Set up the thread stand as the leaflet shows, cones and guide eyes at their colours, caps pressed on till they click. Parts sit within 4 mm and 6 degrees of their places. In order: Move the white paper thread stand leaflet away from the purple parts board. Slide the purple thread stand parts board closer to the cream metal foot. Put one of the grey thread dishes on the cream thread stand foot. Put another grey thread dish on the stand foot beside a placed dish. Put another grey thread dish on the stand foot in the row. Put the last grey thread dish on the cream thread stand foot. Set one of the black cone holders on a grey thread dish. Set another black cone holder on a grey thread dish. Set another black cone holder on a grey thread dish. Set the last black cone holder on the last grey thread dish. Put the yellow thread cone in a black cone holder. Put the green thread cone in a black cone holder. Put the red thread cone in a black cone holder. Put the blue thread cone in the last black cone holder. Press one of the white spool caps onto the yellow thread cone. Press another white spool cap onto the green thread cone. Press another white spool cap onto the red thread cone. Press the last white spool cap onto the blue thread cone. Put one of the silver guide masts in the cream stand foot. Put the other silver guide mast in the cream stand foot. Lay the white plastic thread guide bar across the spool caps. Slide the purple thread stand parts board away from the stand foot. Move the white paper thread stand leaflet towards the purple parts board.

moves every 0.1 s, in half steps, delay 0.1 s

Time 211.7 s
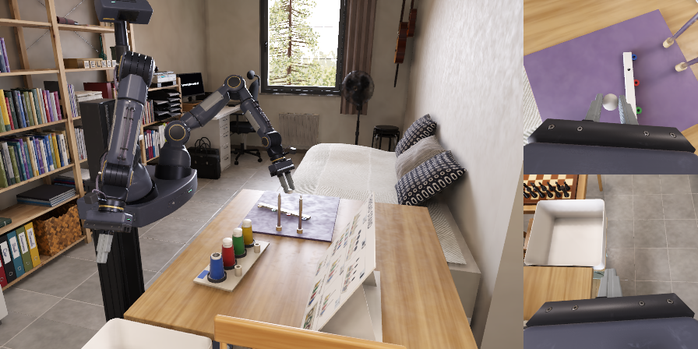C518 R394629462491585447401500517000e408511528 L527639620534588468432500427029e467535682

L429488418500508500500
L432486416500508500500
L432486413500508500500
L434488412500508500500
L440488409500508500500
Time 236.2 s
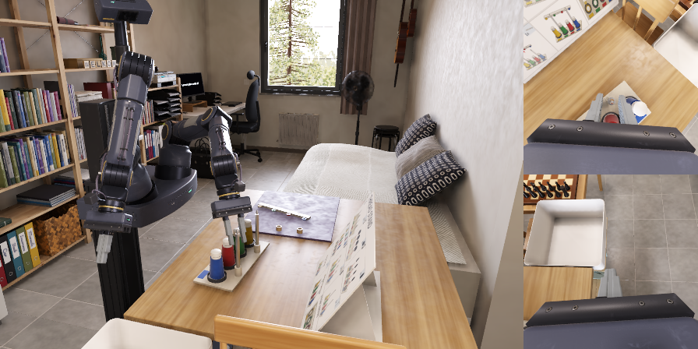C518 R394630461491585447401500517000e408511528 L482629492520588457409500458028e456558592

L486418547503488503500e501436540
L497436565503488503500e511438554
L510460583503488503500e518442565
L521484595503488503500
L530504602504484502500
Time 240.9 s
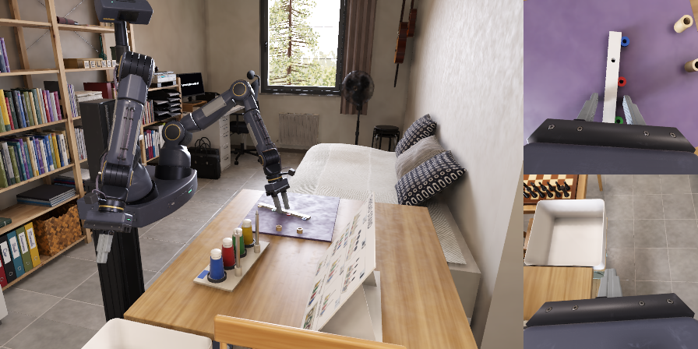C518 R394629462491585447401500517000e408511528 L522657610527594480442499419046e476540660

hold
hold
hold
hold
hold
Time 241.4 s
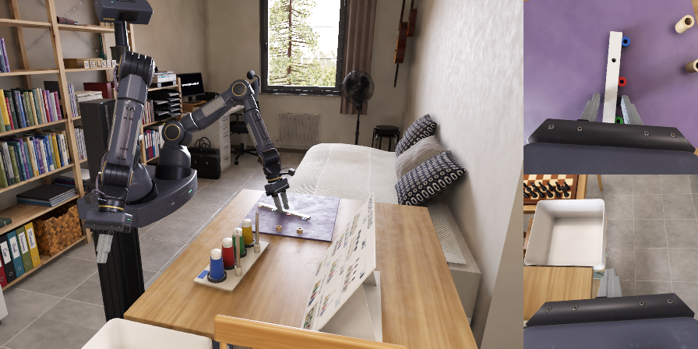C518 R394629462491585447401500517000e408511528 L522657610528594481442500418031e476539658

hold
hold
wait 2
L497476497500508500500
L495452491500514500500
L487434474500522500500
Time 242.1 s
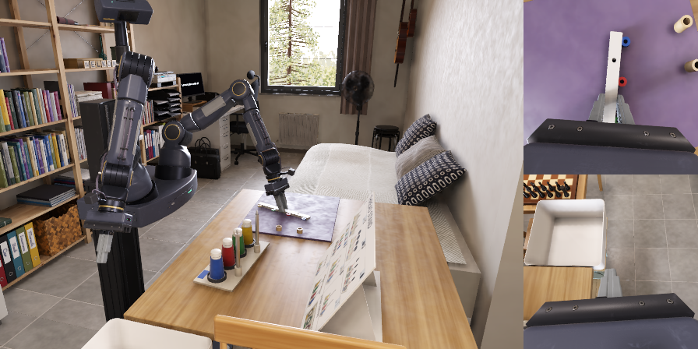C518 R394629462491585447401500517000e408511528 L522655609527594480440500420021e476539660

L480428448500528500500
L475432428500530500500e494492505
L470444414499530501500
L469450409497528500500
L468448405499530499500
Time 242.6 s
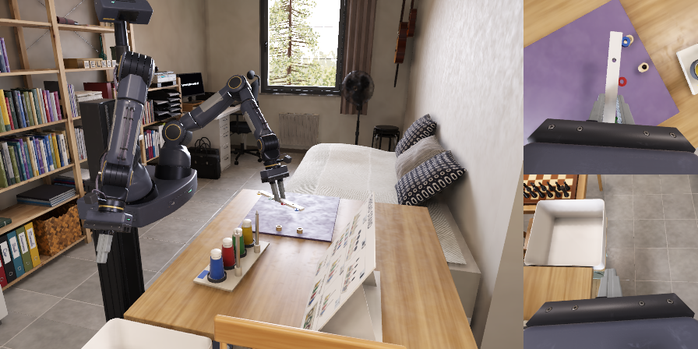C518 R394629462491585447401500517000e408511528 L517638594521594474422500437021e473535663

L468450408500530500500
L466452409500528500500
L468450411500528500500
L466448409500530500500e511516455
L468452411497530500500
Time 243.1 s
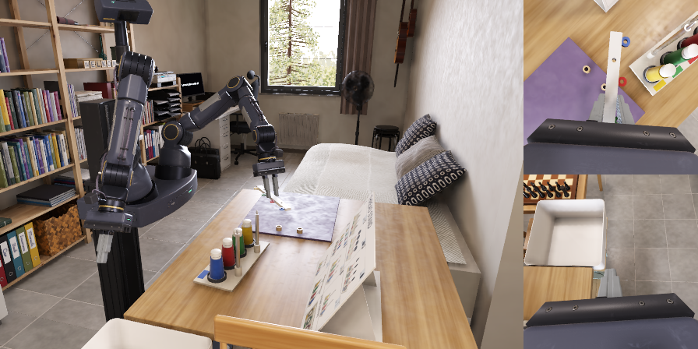C518 R394629462491585447401500517000e408511528 L508625568513594469408500461021e474536652

L468454411497530500500
L467454406500532500500
L466458409500534500500
L468466413499536499500
L469470418499536499500
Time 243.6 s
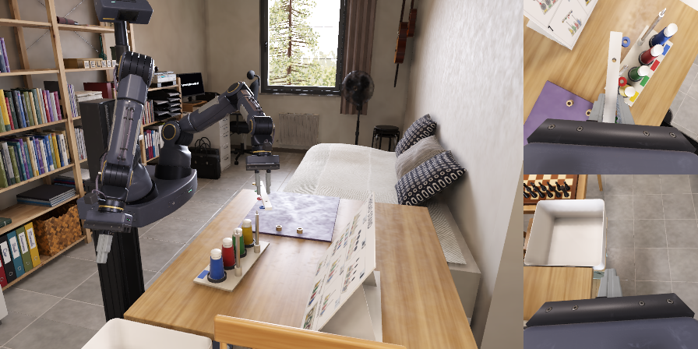C518 R394630461491585447401500517000e408510528 L500613543503594466400500490021e475541636

L474478432500532500500
L477486442500528500500
L479492447497522500500
L477500442497518500500
L474518432499520499500
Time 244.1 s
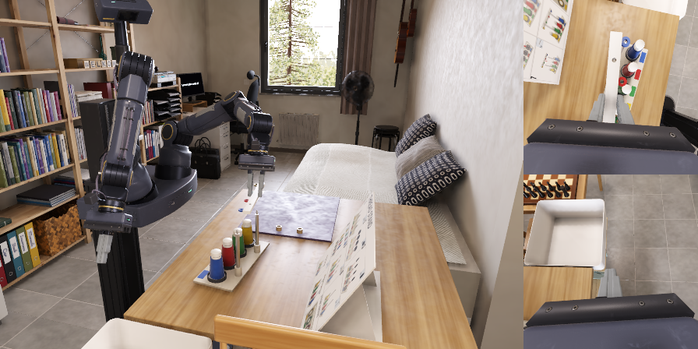C518 R394630461491585447401500517000e408510528 L493608524493594467402500519021e473549618

L474534429499522499500
L481538449500518500500
L490532477500512500500
L495516494499506499500
hold
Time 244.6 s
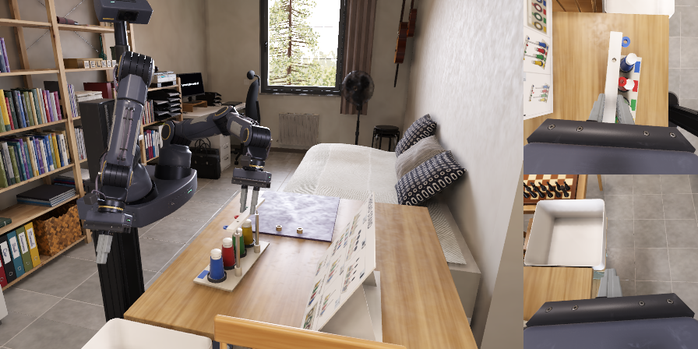C518 R394630461491585447401500517000e408510528 L488616509487594468406499535021e466560601

L498498504
hold
L500498503
hold
hold
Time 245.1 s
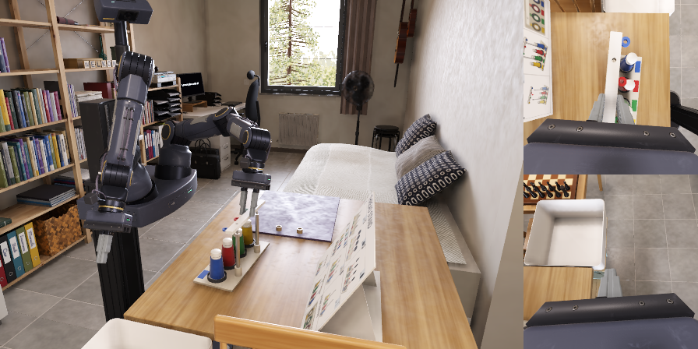C518 R394630461491585447401500517000e408510528 L488616509488594468407500536021e466561601

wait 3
L498498504
hold
L498496504
hold
hold
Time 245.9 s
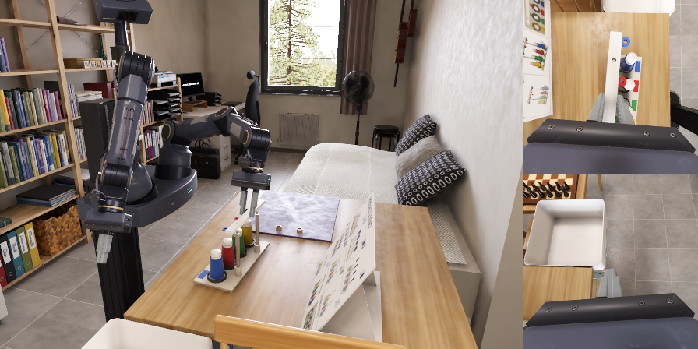C518 R394630461491585447401500517000e408510528 L488616509488594468407500536021e466561601

L500508503500502500500
L500516503
L500518503
L498516504
L498516504e506516500
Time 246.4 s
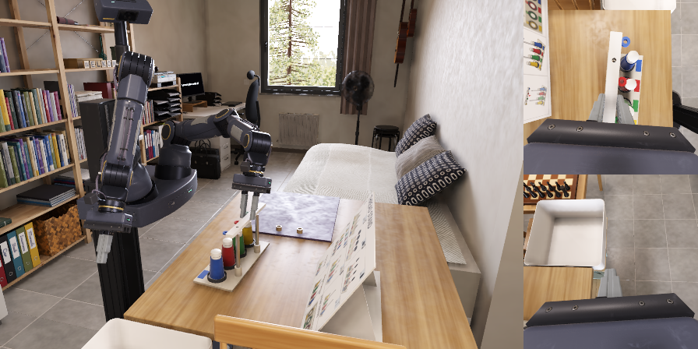C518 R394630461491585447401500517000e408510528 L488620509487594468407500537021e467562601

L497512503
L497506503
hold
hold
L500500503
L500500503500500500515
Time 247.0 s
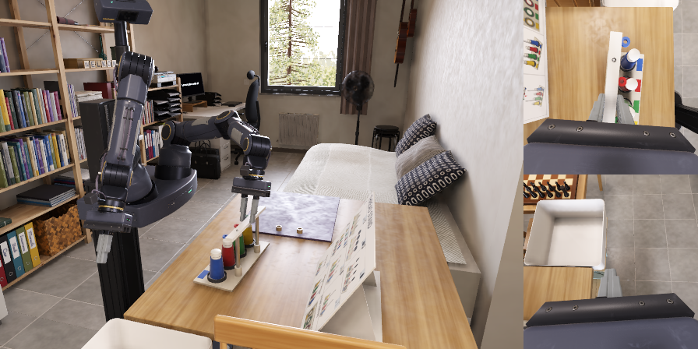C518 R394630461491585447401500517000e408511528 L488622509487594468407500537021e467564601

hold
hold
hold
hold
L497498503
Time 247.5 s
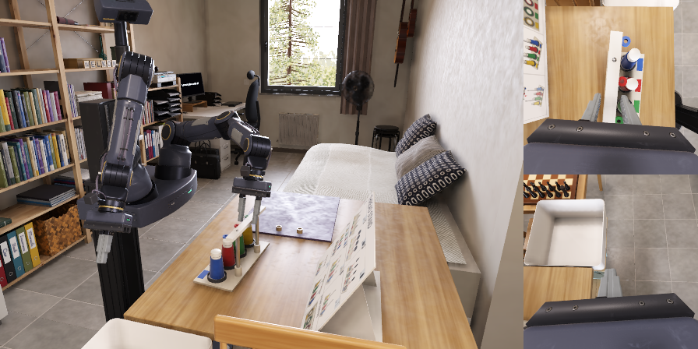C518 R394630461491585447401500517000e408511528 L488622509487594468407500537036e467564601

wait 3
R511500515500494500500 L500476503499494499500
R523504528500488500500 L501454507497486500500
R531504540500484500500 L504446526496478498500
R539506546500482500500 L509454549496474498500
R544508555500478500500 L512476576496472498500
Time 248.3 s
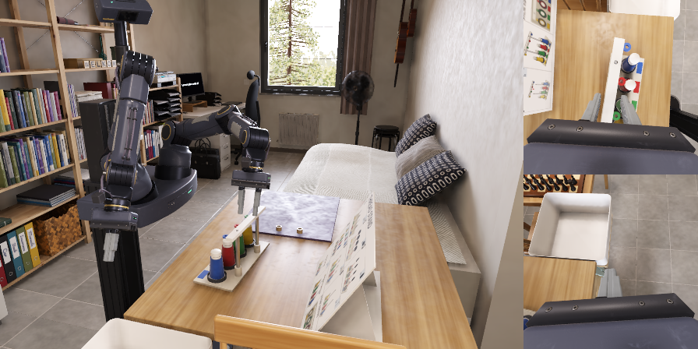C518 R399631466495585447400500509000e409510531 L489615511491594466404501528036e469558605

R548508559500476500500 L511504595496472498500
R549508558500476500500 L512520603497472500500e525456602
R552510561501474499500 L512522605497472500500e516462599
R552510561501474499500 L513522607497474500500
R549508561499476499500 L512522605499474499500
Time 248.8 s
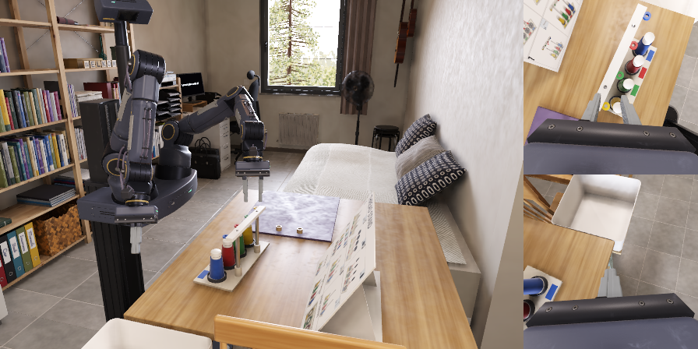C518 R412633481507585447401500487000e413510538 L492616535503592462400503501036e475543632

R551508562499474499500 L513522604497472497500
R552510561500474500500e528508542 L514522606496472498500
R551510559501476499500e527510545 L513522604497474500500
R551510562501474499500e523510544 L514522606499474499500
R549510561500474500500e519508542 L513522604497474497500
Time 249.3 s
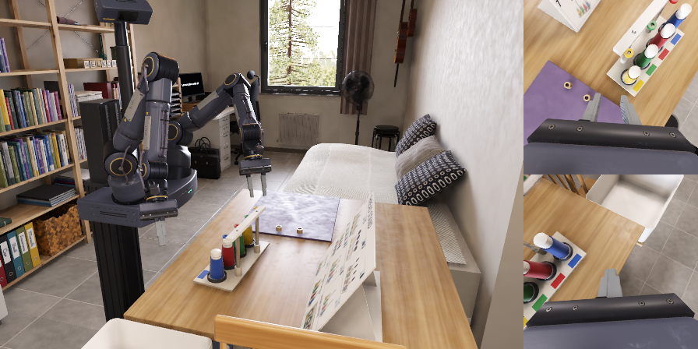C518 R427636498519585450407500464000e420512549 L496622564514591461403504475036e471531654

R551510559500474500500e518510543 L513522604496472498500
R552510561500474500500e515510546 L513522604497472500500
R551510562501474499500e513510547 L514522606497472500500
R551510562501474499500e512510546 L513522607497472497500
R551510562500474500500e508510544 L513522607497472497500
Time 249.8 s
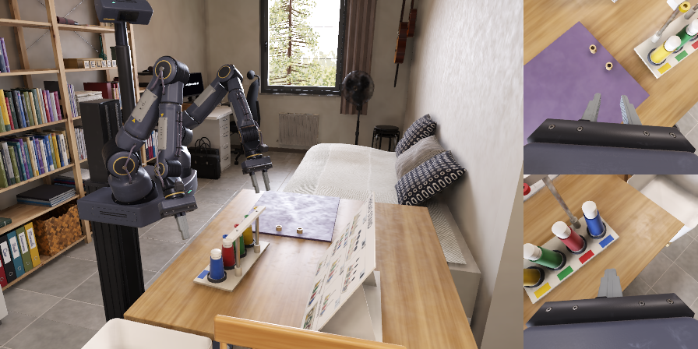C518 R441639514530585456418500442000e425515563 L501629592525589463413504450036e462524667

R551510562500474500500e505510541 L513522607499472499500
R549510561501474499500e504510537 L513524604497474500500
R545508556501476499500e503510533 L512522597496476498500
R543508553500478500500e503508530 L512520591499476499464
R544508552500478500500e503508527 L510518588499476499500
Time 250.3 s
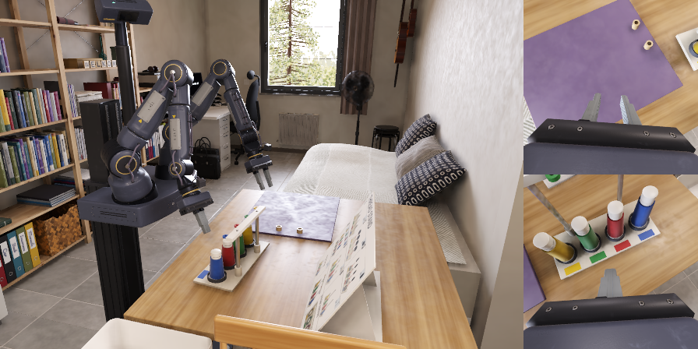C518 R455642531540585465434500425000e427518575 L505635621536588468429503430036e454518671

R548510556500476500500e504510526 L512520600497474497500
R548510559501474499500e503510524 L513520604497472497500
R546510560501474499500e503512521 L513522607499472499500e514512506
R548508562500476500500e505510517 L513522607499472499500e518516516
R547508558500476500500e508510515 L513522604499472499500
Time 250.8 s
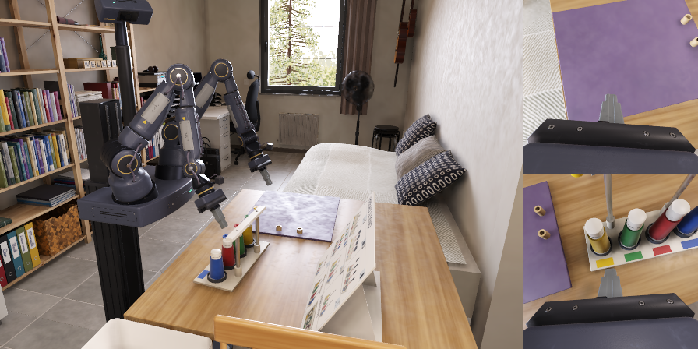C518 R468645547547584475453500412000e427521582 L508641648544586475448502414000e455517667

R541508552500478500500e508510512 L512520603497472497500
R536508546501480499500e507510507 L510520601497474497500
R528504537501484499500 L509516581499480499500
R521504529501488501500 L506510557499484499500
R512502516500492500500 L503504530499490499500
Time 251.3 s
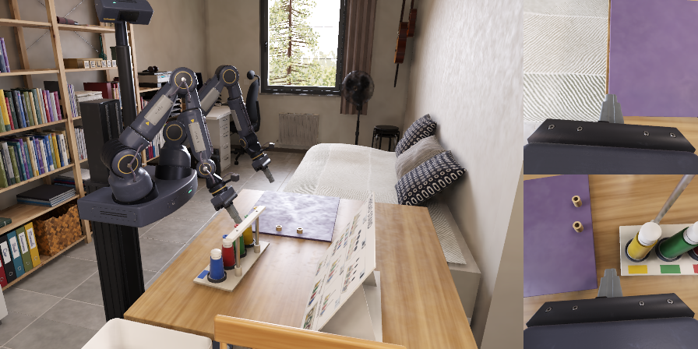C518 R479647561551584484471500404000e429524586 L512647675550585484470500405000e459523675

R504500504
hold
hold
hold
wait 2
L497498494
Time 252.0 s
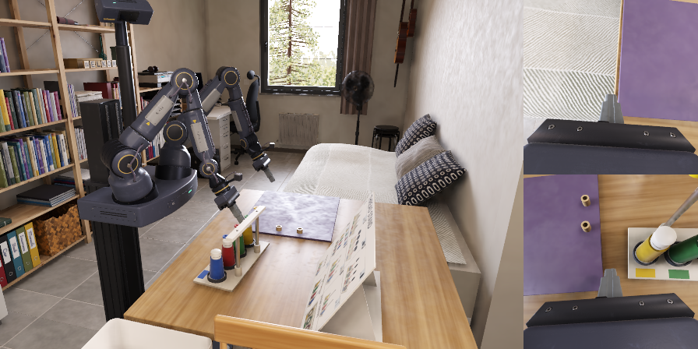C518 R481648563552585486474500403000e429524587 L512648679551585486474500403000e459524676

hold
hold
hold
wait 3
R500520500 L501510499
R504542502501502501500 L506524497
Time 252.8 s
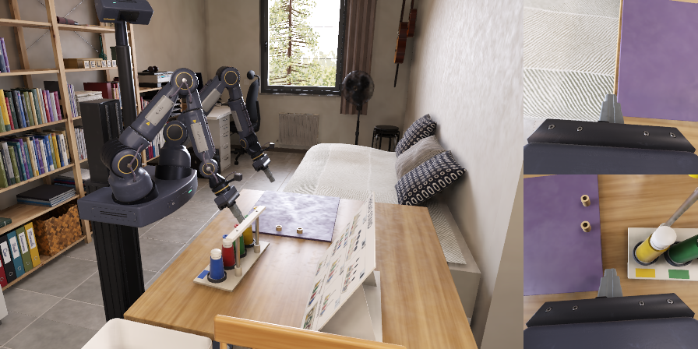C518 R481648563552584486474500403000e429524587 L512648679551585486474500403000e459524676

R504548502 L506538497500502500500
R501542499 L503542497
R497532500 L499534499
R497520500 L499522499
R496510498 L496510498
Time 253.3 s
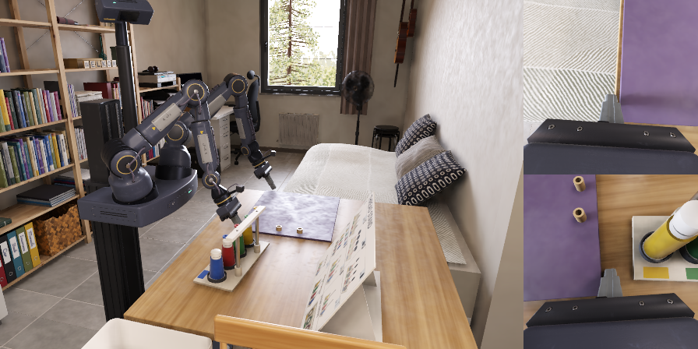C518 R482659564551585486473500404000e437534588 L514658678551585485473500404000e468532675

R497508497500500500500 L497502500
hold
hold
R497502500 L499498496
R497496503 L498496491
R501494510 L494496487
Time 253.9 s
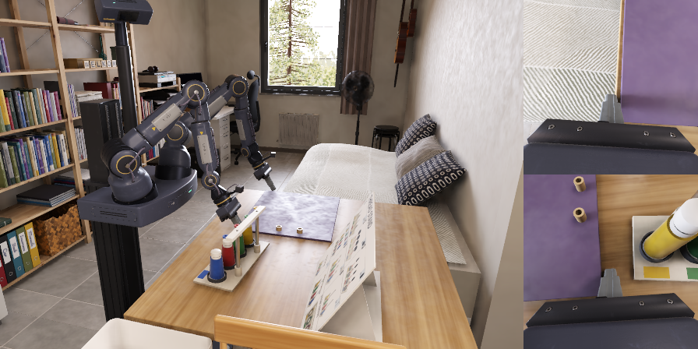C518 R482659564551585486473500404000e438535589 L514659678551585486473500404000e469534674

R503494519 L491496481
R503498519 L493498480
R502500517 L494498481
L494498481
L494498481
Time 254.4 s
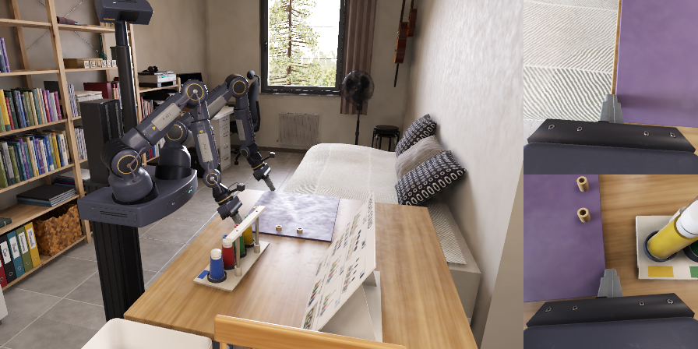C518 R483659566551585484472499404000e435535593 L513659676552585487475501403000e469533671

R503500516
hold
hold
R505500520 L493498477
R507500523 L494498473
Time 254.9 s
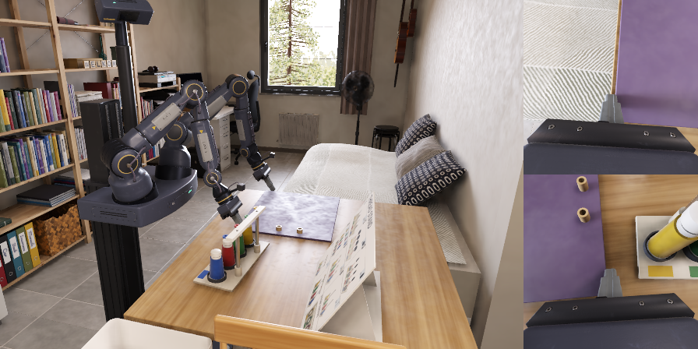C518 R483659566550585483472498404000e435535594 L513659676552585488475502403000e470533671

R517500519 L504498469
R532500514 L520498466496504501500
R549500510 L535498461e506504495
R559500506 L543498458e507508499
R563500505 L549498456e505510506
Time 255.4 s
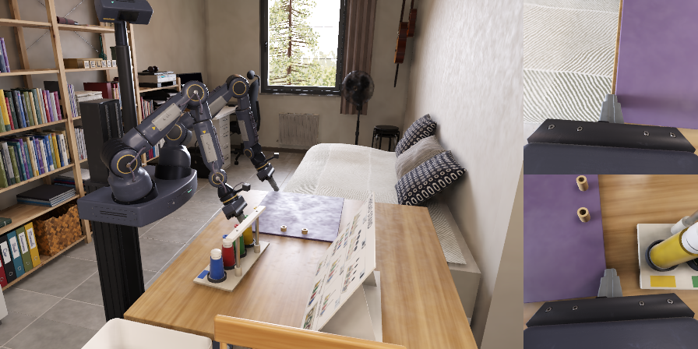C518 R489659565549585483471497404000e437536592 L519659674552585490476503403000e471533668

R563500505 L549498456e505512512
R563498505 L549498456e506514516
R566498505 L552500456e507518523
R563498505 L550500454e507520529
R562498506 L548500454492506500500e505526541
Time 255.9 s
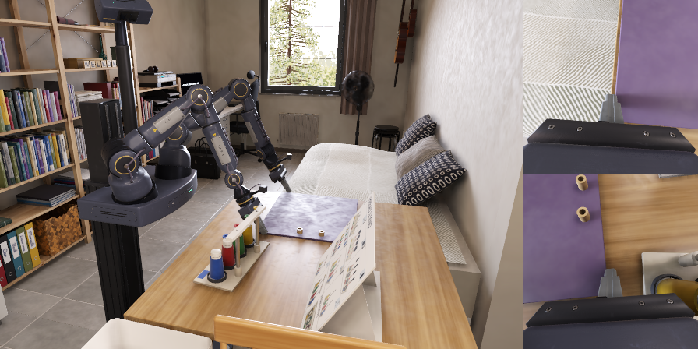C518 R504659560549585483472497404000e442538586 L533659670551585490476503403000e472537671

R561498505 L549502453e499538574
R561498505 L550500454e494554597
R561498505 L552500453492504497500e500560578
R561498499 L551498449
R558498496 L548498446493504498500
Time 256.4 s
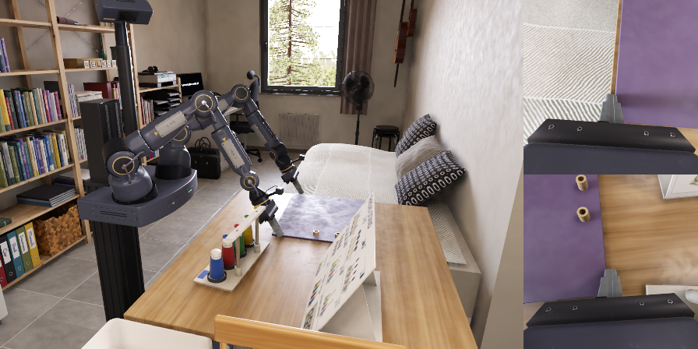C518 R518659556549585483472497404000e447543579 L548659666551585490475503403000e472546688

R558498493 L547498444
R557498492 L545498443
R556498490 L544498441
R554498489 L543498440
R554498489 L541498438
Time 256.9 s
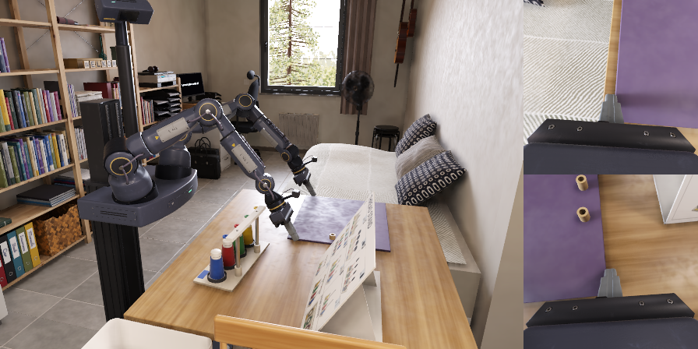C518 R532659548549585483472497404000e453548570 L562659658551586490475503403000e476557689

R553498487 L541498438
R552498488 L541498438
R552498488 L541498438
R554498489 L544498439
R554498489 L541498438
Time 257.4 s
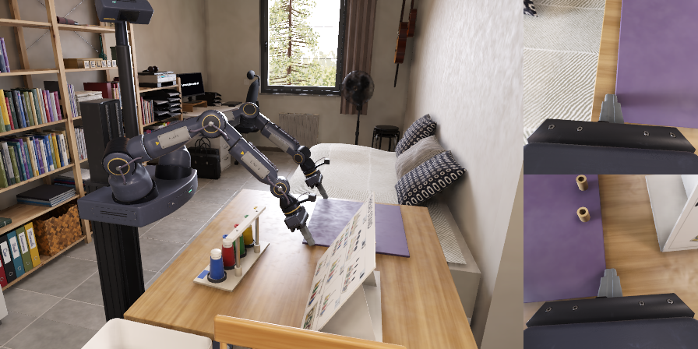C518 R545659540549585483472497404000e457556561 L575659650551585489475503403000e482567683

R552498488 L540498440
R549498491 L536498441
R543498494 L531498445
R533498500 L521500452
R522498507 L511500458
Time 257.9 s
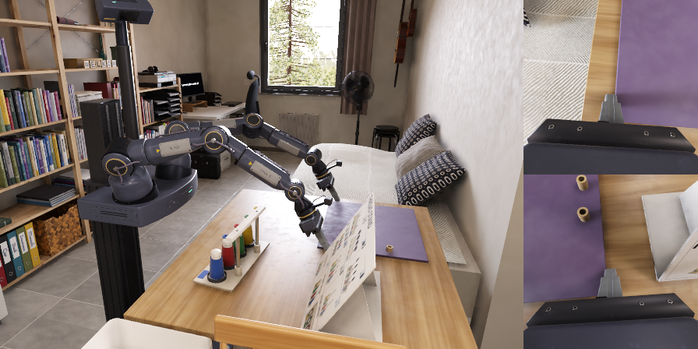C518 R556659532549585483472497404000e460567554 L586659642551585489475503403000e487578672

R513498515 L502500466
L496500469
hold
hold
R502498509 L495500483
R500498500 L499498493
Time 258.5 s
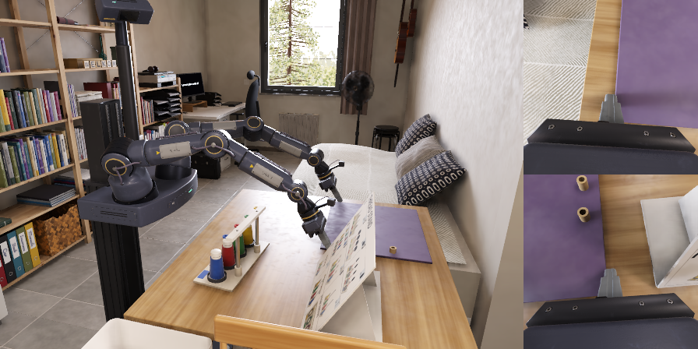C518 R558659531550585483472497404000e461571552 L588659641551585489475503403000e487581669

R498494491 L500496503
R495486486 L501488510
R494466484 L502468511
R495450494 L500450506e495482510
R496452498 L497450500e495484510
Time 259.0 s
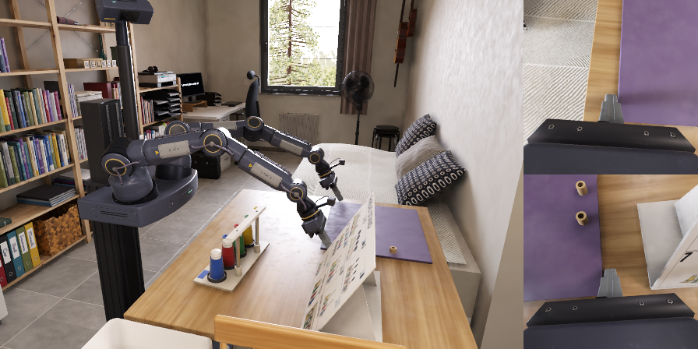C518 R558656529551585486473500404000e460567549 L589656642551585486473500404000e487581671

R497466500 L496464501e500484500
R499482499 L497480500e500494497
hold
hold
hold
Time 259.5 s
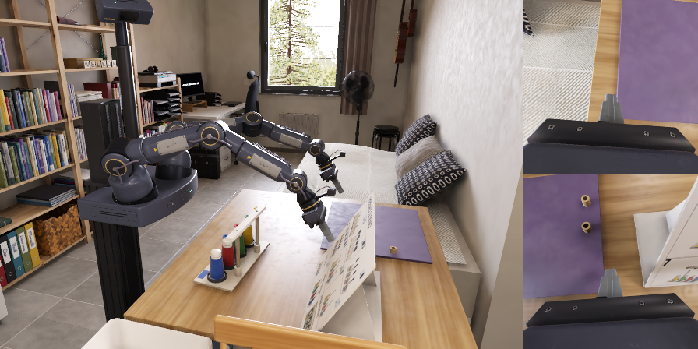C518 R558649529551585486473500404000e459562549 L589648643551585486473500404000e486577673

hold
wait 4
R497482500 L494496500
R497462500
R497438500
R496426498
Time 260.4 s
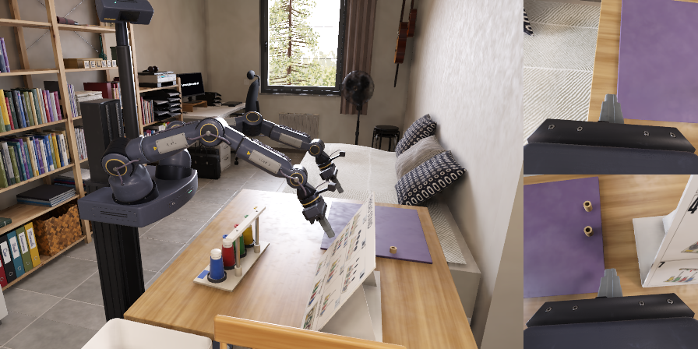C518 R558643529551585486473500404000e458560549 L589648643551585486473500404000e486576673

R497414500
R497414500
R497418500
R497426500
R496446498
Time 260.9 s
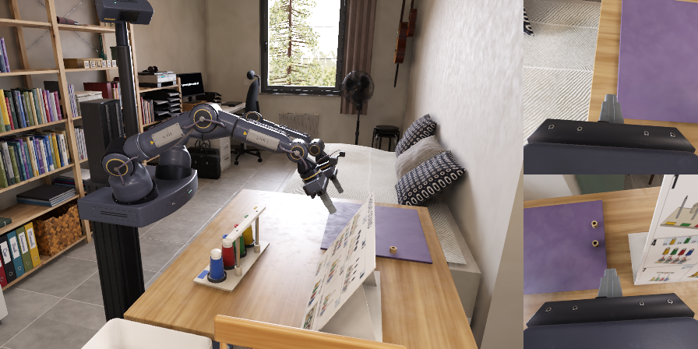C518 R558621529551585486473500404000e453548549 L589648643551585486473500404000e486576673

R496466498 L499498499
R497484500
hold
hold
hold
hold
